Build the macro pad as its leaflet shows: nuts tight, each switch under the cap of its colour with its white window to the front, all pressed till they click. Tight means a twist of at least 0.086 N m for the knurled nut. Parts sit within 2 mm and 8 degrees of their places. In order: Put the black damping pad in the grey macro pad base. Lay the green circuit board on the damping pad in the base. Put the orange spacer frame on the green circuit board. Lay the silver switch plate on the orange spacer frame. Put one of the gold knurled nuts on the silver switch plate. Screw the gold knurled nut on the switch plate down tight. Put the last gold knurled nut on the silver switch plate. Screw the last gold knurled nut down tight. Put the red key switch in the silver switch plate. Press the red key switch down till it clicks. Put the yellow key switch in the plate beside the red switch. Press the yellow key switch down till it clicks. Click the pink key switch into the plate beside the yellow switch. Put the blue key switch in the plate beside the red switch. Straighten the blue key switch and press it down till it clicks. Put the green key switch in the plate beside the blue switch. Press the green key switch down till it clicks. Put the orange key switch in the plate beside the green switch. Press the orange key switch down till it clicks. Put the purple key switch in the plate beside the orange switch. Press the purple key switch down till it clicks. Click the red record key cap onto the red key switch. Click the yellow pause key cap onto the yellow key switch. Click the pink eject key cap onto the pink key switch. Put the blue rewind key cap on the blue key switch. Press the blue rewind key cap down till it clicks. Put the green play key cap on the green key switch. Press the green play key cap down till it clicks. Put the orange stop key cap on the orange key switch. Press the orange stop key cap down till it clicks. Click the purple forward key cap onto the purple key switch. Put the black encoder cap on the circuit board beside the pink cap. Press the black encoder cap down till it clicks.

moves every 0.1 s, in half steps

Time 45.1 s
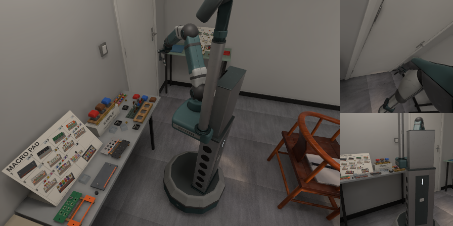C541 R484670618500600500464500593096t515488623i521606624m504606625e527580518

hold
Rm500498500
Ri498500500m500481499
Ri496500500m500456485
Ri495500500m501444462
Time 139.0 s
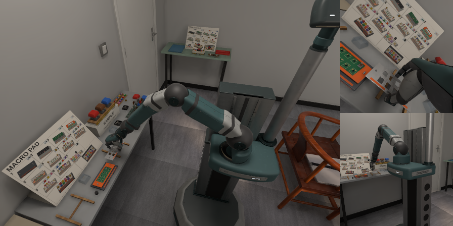C541 R415720421499600497404500528035t515511625i515578625m506544566e505607400

B554500500
B558500500
B557500500
B550500500
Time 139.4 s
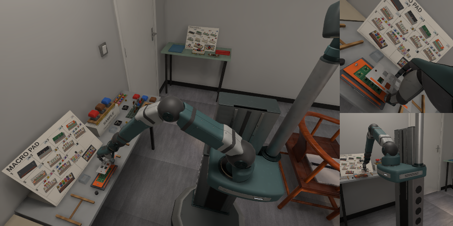C541 R409720396499600497404500528035t515511625i515578625m506544566e500607378

B539500500
B524500500
hold
hold
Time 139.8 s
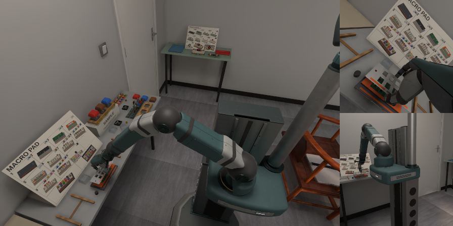C541 R406720385499600498404500528035t515511625i515578625m506544566e497607367

hold
hold
hold
hold
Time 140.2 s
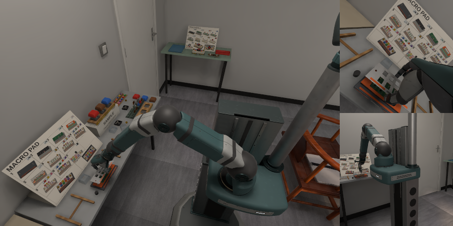C541 R406720386499600497404500528035t515511625i515578625m506544566e497607367

R500510500
R500520500
R500526500
R502520501
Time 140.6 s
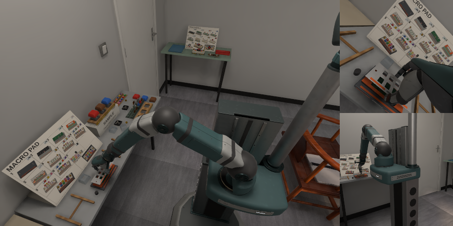C541 R406723386499600497404500528035t515511625i515578625m506544566e496609367

R503512500
hold
hold
hold
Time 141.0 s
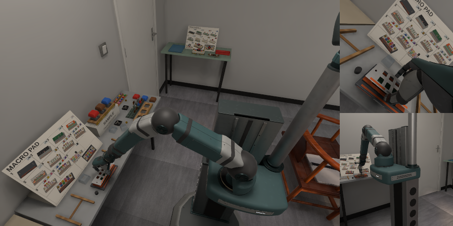C541 R406725386499600497404500528035t515511625i515578625m506544566e495610367

hold
hold
hold
R498506499
R498512499
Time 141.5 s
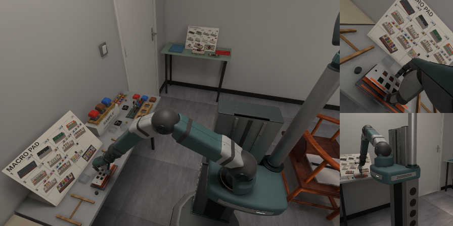C541 R406726386499600497404500528035t515511625i515578625m506544566e495610367

R498512499
R500510500
R500508500
R500508500
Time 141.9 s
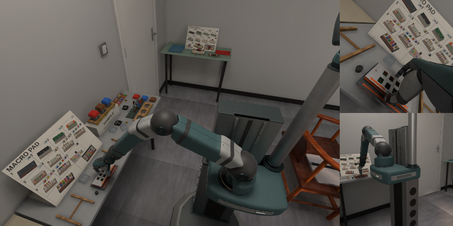C541 R406728386499600497404500528035t515511625i515578625m506544566e494612368

hold
R500502500
hold
hold
hold
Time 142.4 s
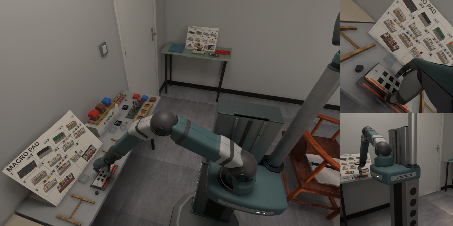C541 R406729386499600497404500528035t515511625i515578625m506544566e494612368

R500504500
R500506500
R500506500
hold
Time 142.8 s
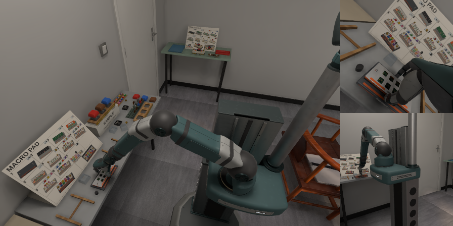C541 R406730386499600497404500528035t515511625i515578625m506544566e494613368

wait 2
Rt500503500i500497500
Rt500501500i500499500
Rt500498500i500502500
Rt500496500i500504500
Rt500496500i500504500
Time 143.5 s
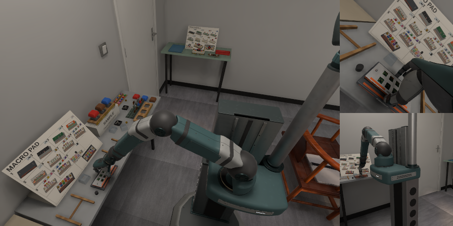C541 R406730386499600497404500528039t515509625i515581625m506544566e494613368

Ri500504500
Rt501500500i500503500m500500504
Rt500501500m500500506
Rm500500506
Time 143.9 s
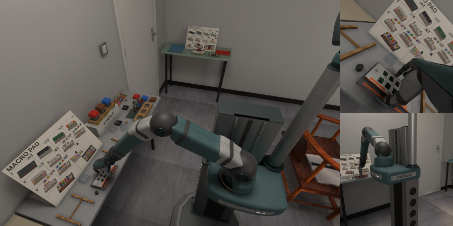C541 R406730386499600497404500528041t515508625i515585625m506543570e494613368

R500498500t500501500m500500504
R500496500
R500492500
R500486500m500500501
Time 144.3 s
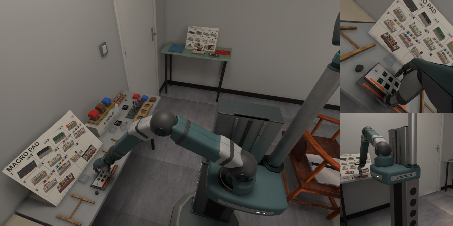C541 R406729386499600497404500528041t515508625i515585625m506543573e494613368

R500482500
R500482500
R500486500
R500490500
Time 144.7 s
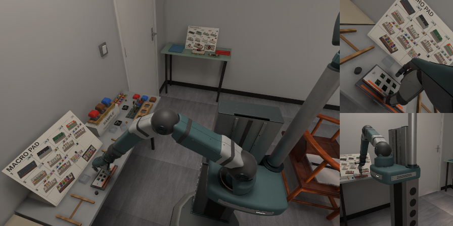C541 R406725386499600497404500528041t515508625i515585625m506543574e495610367

hold
hold
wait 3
R500482503t500509500i500489500
R498468509500502500500t500510500i500488500
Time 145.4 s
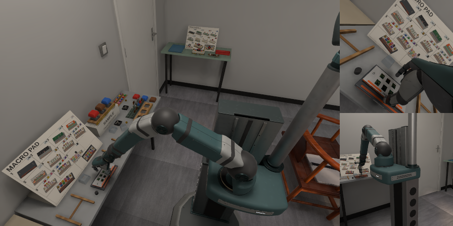C541 R406724386499600497404500528038t515510625i515583625m506543574e496609367

R489472535497508500500t500510500i500488500
R477486564496516502500t500509500i500495500
R469496584493520502500t500500499i500499500
R468498591495522503500t501502499i501494499m500500499
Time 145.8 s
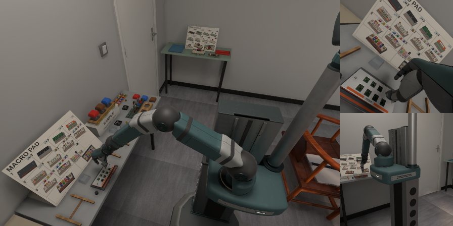C541 R403720394498600495406500535022t515520625i515572625m506543574e496611372

R469498594495522503500t500504500i500497500m499500500
R469498594495522503500t500503500i500497500m500500499
R471498588495520503500t500505500i500497500m500500497
R474498578496518505500t500501500i500499500m500500501
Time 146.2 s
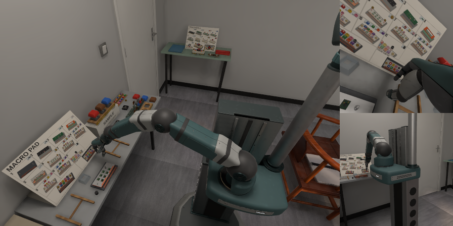C541 R396720413496599491413501549018t515523624i515569625m506543573e494622380

R481498560498512506500t500505499i500495499m500500499
R487498544499508504500t499500500i500501500m500500502
R494498523i500502500
R498500509500502500500t500498501
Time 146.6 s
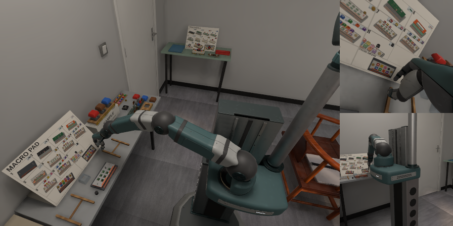C541 R392720424493599489418500557015t515525624i515568625m506543573e493628383

hold
hold
hold
B499500499
B492500495
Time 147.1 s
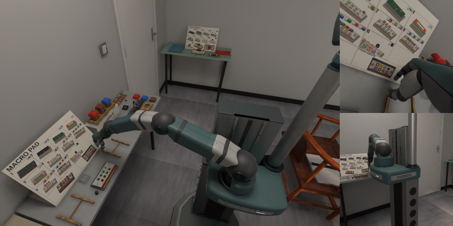C541 R392720424493599489418500557017t515524625i515569625m506543574e493628384

B479500488
B463501478
R502500507 B451501470
B442502466
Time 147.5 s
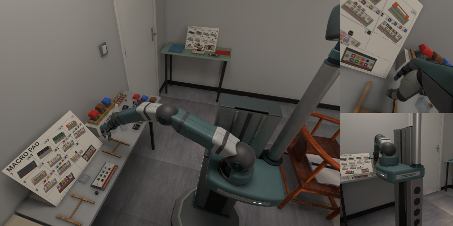C541 R399720448492599490421500561017t515524625i515569625m506543574e498628401

B439502465
B441502466
B447501470
B458501475
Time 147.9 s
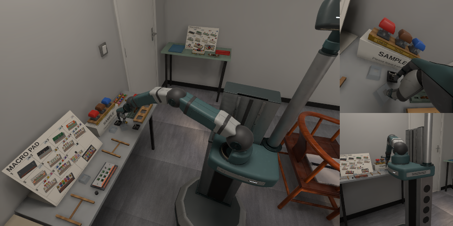C541 R415720487491599491427500569017t515524625i515569625m506543574e509628431

R500498497 B472501483
R498498496 B487500492
hold
R500500497
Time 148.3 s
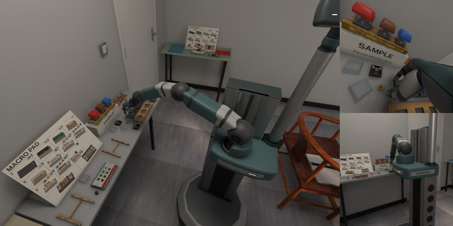C541 R421719498491599491429500571017t515524625i515569625m506543574e513628440

hold
hold
hold
hold
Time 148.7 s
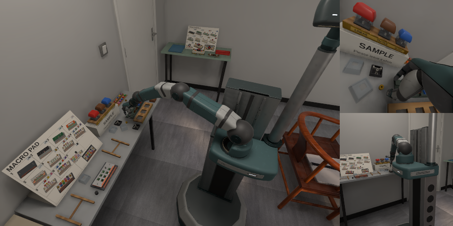C541 R421720498491599491429500571017t515524625i515569625m506543574e513628440

hold
R498500499
hold
hold
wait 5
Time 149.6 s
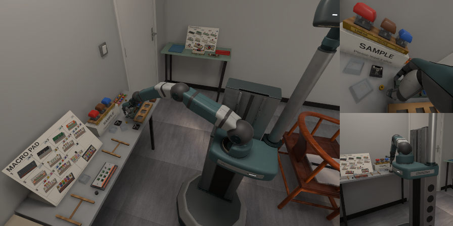C541 R420720498491599491429500571017t515524625i515569625m506543574e513628440

R495520496500500500500
R489540491499500502500
R485554487
R485552490499500502500
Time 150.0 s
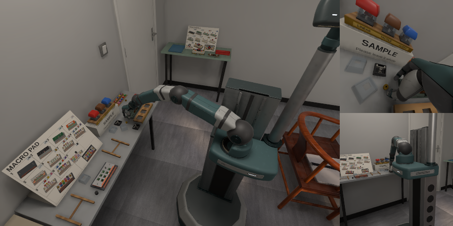C541 R419726497490599490429500571017t515524625i515569625m506543574e511634439

R492546494
R497534497
R498518499
hold
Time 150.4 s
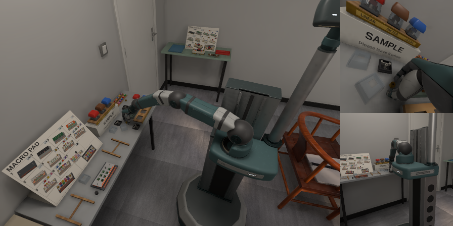C541 R417734496490599490429500571017t515524625i515569625m506543574e510640440

hold
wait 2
Rt500507499i500496500
hold
Rt500506500
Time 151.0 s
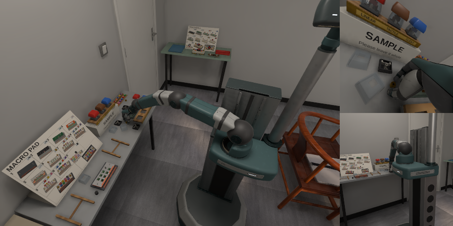C541 R417734496490599490429500571012t515528624i516567625m506543574e510640440

Rt500504500i500496500
Ri500496500
Rt500504500i500496500
Rt500504500i500496500
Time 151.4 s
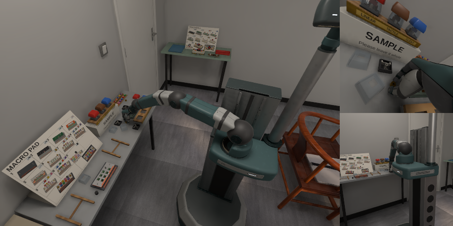C541 R417734496490599490429500571006t515532624i516563625m506543574e510640440

Rt500504500i500496500
Rt500501500i500499500
Rt500504498i500496498m500500499
Rt500507497i501493497m500500497
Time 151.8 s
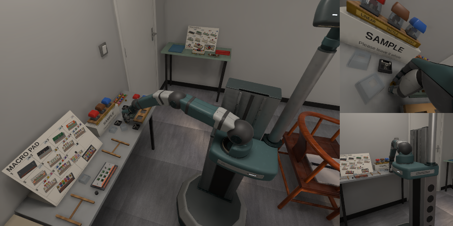C541 R417734496490599490429500571004t515534625i516561625m506543574e510640440

hold
R500492500t500507498m500500497
R500480500m500500497
R502462501m500500497
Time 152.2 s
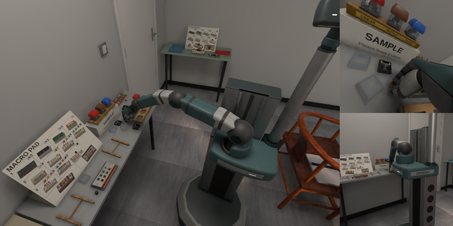C541 R417732496490599490429500571002t515535624i516560625m506544570e510639439

R503446500m500500497
R501442498
R498450499m500500497
R500468500
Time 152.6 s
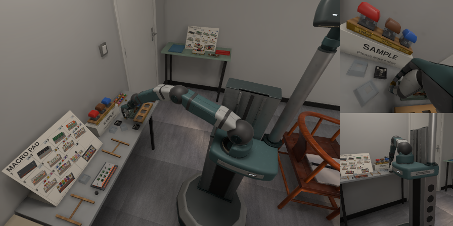C541 R418722496490599490429500571002t515535624i516561625m507544567e511631439

R500486500
Rm500500497
hold
hold
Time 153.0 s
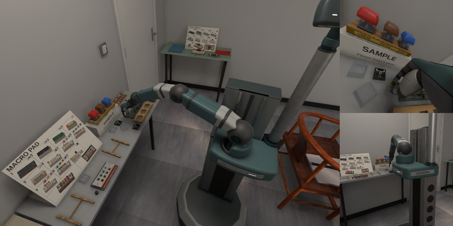C541 R417720496490599490429500571002t515535624i516561625m507544564e512630438

Rm500501499
hold
hold
R500498479500498500500
R497498453500494500500
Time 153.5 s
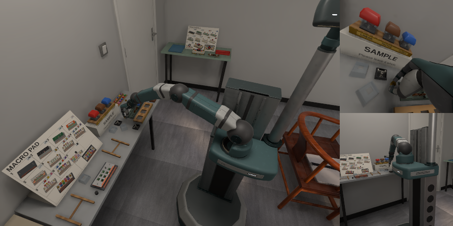C541 R417720494490599490429500570003t515535624i516561625m507545563e512629438

R495498425500490500500
R493498408500488500500
R492498397500486500500
R492498391500484500500
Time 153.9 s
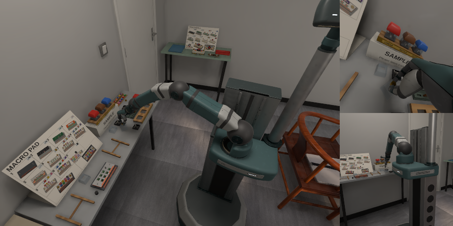C541 R416719474491599489422500563003t515535624i516561625m507545563e510620431

R490498387500484500500
R491498386500484500500
R491498386498482499500
R490498387498482499500
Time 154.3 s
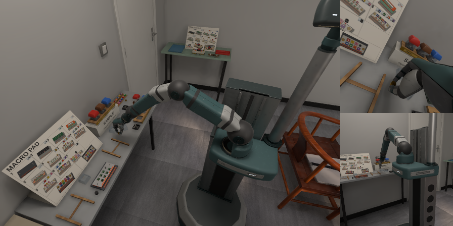C541 R415719451492599488415500553003t515535624i516561625m507545563e509613421

R490498387500482500500
R491498386500482500500
R491498386498482499500
R490498384498482499500
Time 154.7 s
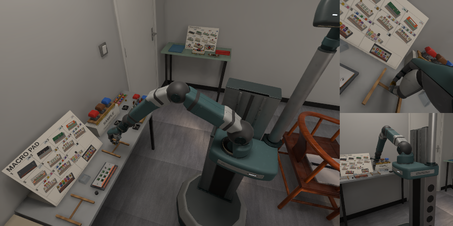C541 R413719429494599487409500542003t515535624i516561625m507545563e508609411

R490498387500482500500
R491498389500482500500
R492504394500482500500
R493514405500484500500
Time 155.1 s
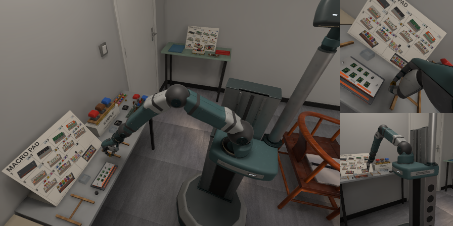C541 R411719407496599487405500530003t515535624i516561625m507545563e507608402

R496528436
R497534466498496499500
R497524487
R499508494
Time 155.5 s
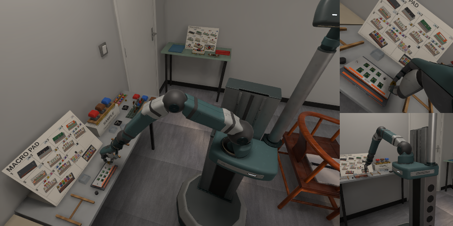C541 R411724401497599486404501527003t515535624i516561625m507545563e505611398

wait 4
R500500500
hold
hold
R500504500
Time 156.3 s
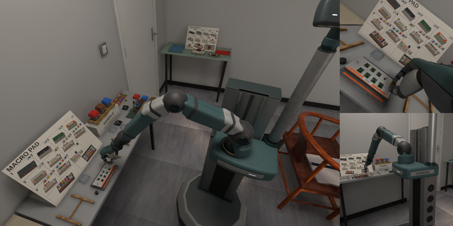C541 R411724401497599486404500527003t515535624i516561625m507545563e505611398

R500510500
R500512500
R500510500
R500506500502500501500
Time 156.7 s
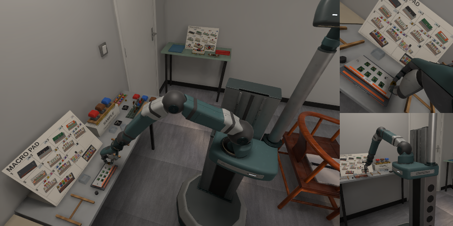C541 R411726401497599486404500527003t515535624i516561625m507545563e504613398

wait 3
R500498500500500500500
hold
hold
R508500506500502500500t500505498i501496499
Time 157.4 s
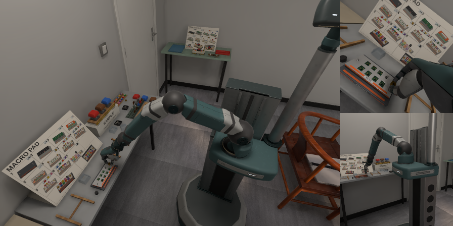C541 R411727400496599486404500527003t515534624i516560624m507545563e504613398

R517500514t500502500i500499500
R524500512500502500500t500498500i500501500
R528500507t500495501i500502500
R525502498t500492500i500503499
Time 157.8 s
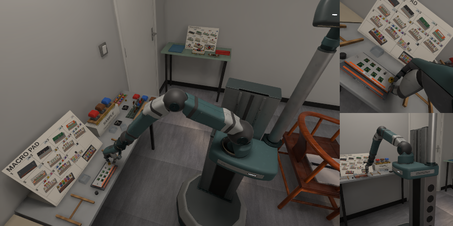C541 R414727402496599486404499528004t515535624i515564625m507545563e505610399

R521502494t500491500i500505499m500499505
R518502491t500493500i500507500m500499506
R513500490500498500500i500506501m500501507
R510500488m500500506
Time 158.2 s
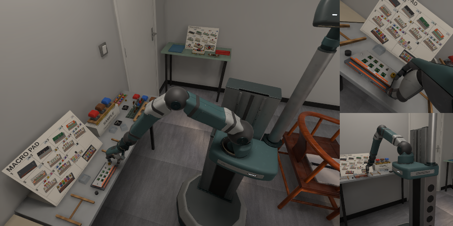C541 R418727401496599486404499528017t515525624i515572625m507544568e506608399

R507500485500498500500m500500505
R505502481m500500502
R500502479500496500500i502498500m499500502
R495500478i502497500
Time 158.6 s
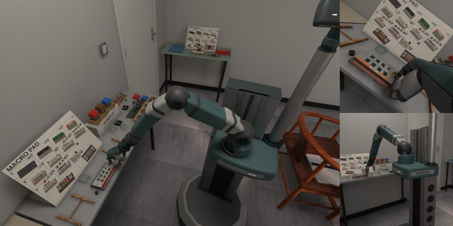C541 R420727400495599486404499527019t515525624i514574626m507544572e507608398

R489500475501496498500
R486500476501496498500i503496500m500500501
R483500480500496500500
R480500486
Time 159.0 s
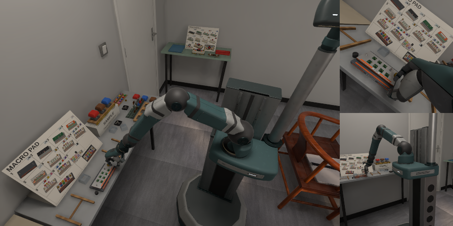C541 R418727397496599486403500525014t515525624i516565624m506543574e506608397

R480502496i500506501
R480502502i499509501
R484502507500500500500i498513502
R485502511500502500500i498516503
